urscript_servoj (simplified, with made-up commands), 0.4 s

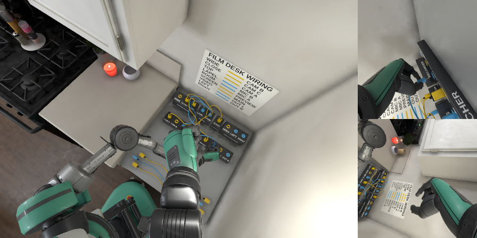R joints 112 -10 -29 68 54 -97 -43, 472 119 597, 74 2 -67, -3 100 0, 16, tips 15 25 124, 15 68 125, 7 44 74, -10 40 66, -21 39 59. L joints 96 21 -124 79 2 -49 41, 701 110 79, 76 55 -34, -58 82 2, 0, tips 17 -36 124, 17 -58 125, 7 -45 63, -10 -43 56, -22 -41 51. Torso joints 289. Base. Camera 351 68 1028, 25 26 -93, 85 -52 8
right: servoj([1.9503, -0.1743, -0.5095, 1.1848, 0.9444, -1.6896, -0.7477])
right: rq_move(212)
right: set_thumb([0.015, 0.025, 0.124])
right: set_index([0.015, 0.068, 0.125])
right: set_middle([0.007, 0.044, 0.074])
right: set_ring([-0.010, 0.040, 0.066])
right: set_little([-0.021, 0.039, 0.059])
left: servoj([1.6690, 0.3678, -2.1704, 1.3824, 0.0386, -0.8637, 0.7159])
left: rq_move(254)
left: set_thumb([0.017, -0.036, 0.124])
left: set_index([0.017, -0.058, 0.125])
left: set_middle([0.007, -0.045, 0.063])
left: set_ring([-0.010, -0.043, 0.056])
left: set_little([-0.022, -0.041, 0.051])
set_torso([0.289])
set_base([0.000, 0.000, 0.0000])

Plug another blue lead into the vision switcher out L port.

right: servoj([1.9491, -0.1735, -0.5094, 1.1858, 0.9445, -1.6896, -0.7478])
right: rq_move(213)
right: set_index([0.015, 0.069, 0.125])
right: set_middle([0.007, 0.043, 0.073])
right: set_little([-0.022, 0.039, 0.059])
left: servoj([1.6119, 0.3727, -2.1284, 1.3582, -0.0268, -0.8760, 0.7169])
left: set_thumb([0.017, -0.051, 0.119])
left: set_index([0.018, -0.044, 0.120])
left: set_little([-0.021, -0.041, 0.052])
set_base([0.000, 0.000, 0.0004])
